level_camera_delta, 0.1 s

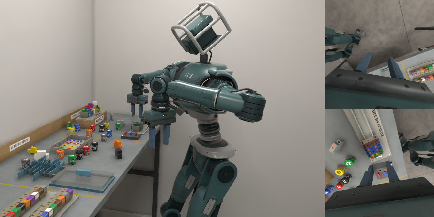R -129 468 1814, 0 100 -1, 94 0 -35, 35. L 4 378 1086, 1 100 0, -76 1 -65, 50. Base. Camera 1457, 1 23 97, 100 -4 0

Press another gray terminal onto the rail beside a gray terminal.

R507501565500487500487 L500500500500500500500 B500500500
